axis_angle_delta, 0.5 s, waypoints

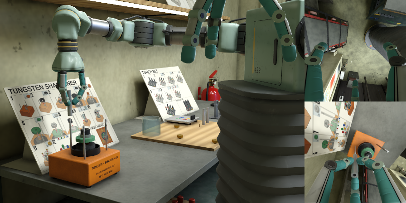R 619 -238 230, 1 -1 -100, -66 75 -1, 9, tips 0 -13 146, 10 6 146, -11 5 147. L 345 359 387, 0 0 -100, 0 -100 0, 142, tips 0 82 147, 71 -41 147, -71 -41 147. Base. Camera 537 852 397, -16 -97 -16, -99 16 0

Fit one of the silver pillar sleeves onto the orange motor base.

right position: 0.1 0.1 -4.8; gripper: 0.0; thumb: 0.0 0.6 -0.3; index: -0.8 -0.4 -0.5; middle: 0.8 -0.6 -0.4
left position: 0.0 0.0 0.0; rotation: 0.92 -0.39 0.02 0.1
